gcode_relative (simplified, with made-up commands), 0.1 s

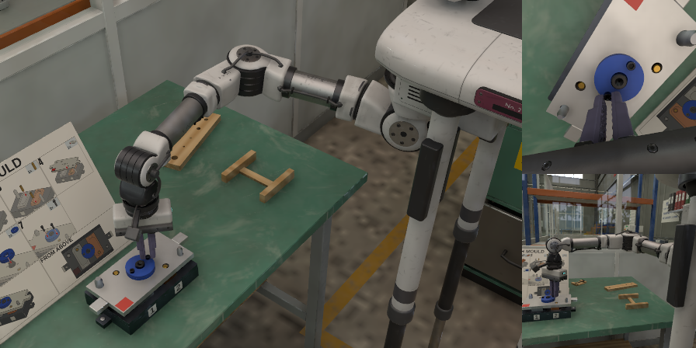R 546 486 889, 1 2 -100, 66 75 2, 9. Base. Camera -254 1119 1935, 48 -60 -64, -78 -62 0

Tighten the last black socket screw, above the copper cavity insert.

G91 G1 X-0.8 Y-0.9 Z0.1 A0.0 B0.0 C-11.9 S0.0
